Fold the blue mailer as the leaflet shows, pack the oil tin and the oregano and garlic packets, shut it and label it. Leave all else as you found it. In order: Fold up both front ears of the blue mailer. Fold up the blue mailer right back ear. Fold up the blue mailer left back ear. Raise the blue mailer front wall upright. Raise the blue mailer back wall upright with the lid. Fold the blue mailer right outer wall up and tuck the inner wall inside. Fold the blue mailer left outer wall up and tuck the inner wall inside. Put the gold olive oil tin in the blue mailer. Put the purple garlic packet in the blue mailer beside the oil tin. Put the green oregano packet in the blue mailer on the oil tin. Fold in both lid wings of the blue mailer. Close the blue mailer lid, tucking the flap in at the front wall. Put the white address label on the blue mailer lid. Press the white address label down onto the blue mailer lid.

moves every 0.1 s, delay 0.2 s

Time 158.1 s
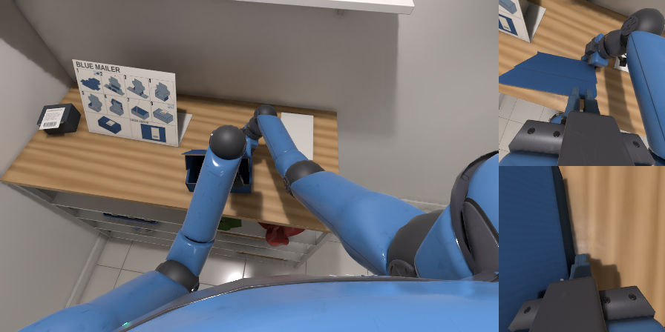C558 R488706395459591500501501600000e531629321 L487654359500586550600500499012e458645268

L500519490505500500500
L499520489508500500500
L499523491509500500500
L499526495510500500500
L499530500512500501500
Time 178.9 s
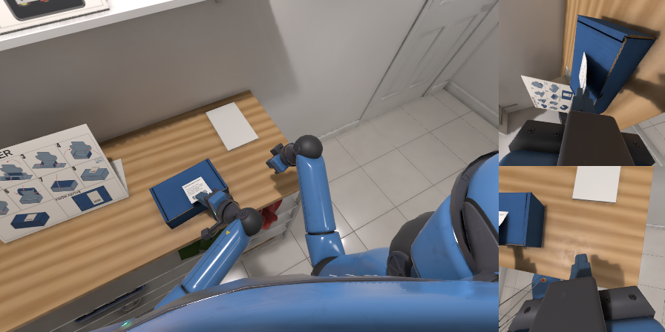C558 R513684367462587531564501577000e546652270 L456685338430548553527587458000e448652243

R447503505498465499500 L484486527
R448503506498465499500 L488493520
R449502506497465500500 L493497511
R451502505497465500500
R455501504498468500500
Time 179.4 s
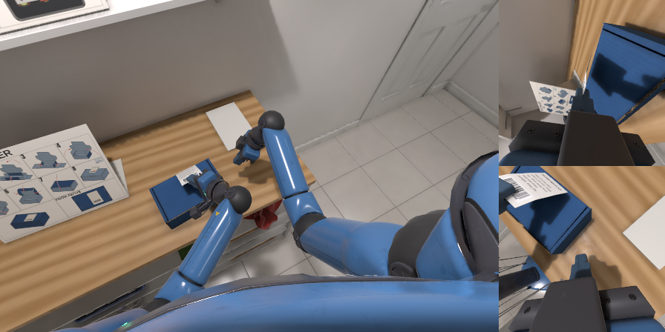C558 R484686370454589497502505600000e537646294 L449677349430548553528586458000e450651248

R460501504499471500500
R467501504499475500500
R476501503499482499500
R486501501499489499500
R495501500
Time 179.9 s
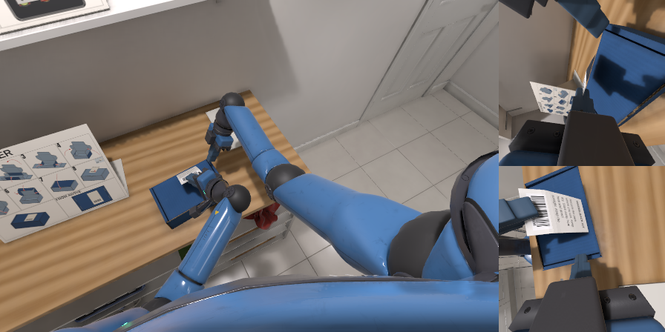C558 R462687373463588469449509586000e520628318 L449677350430548553527587458000e450651249

hold
hold
hold
hold
hold
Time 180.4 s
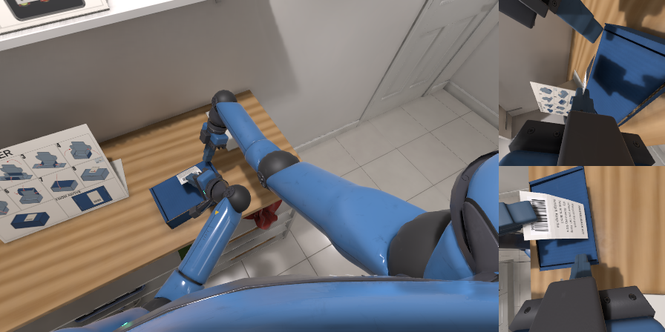C558 R459687373466588467444509582000e515621323 L448677350430548553527587458000e450651249

hold
hold
hold
L501506497
L501513496500499501500
L501515495
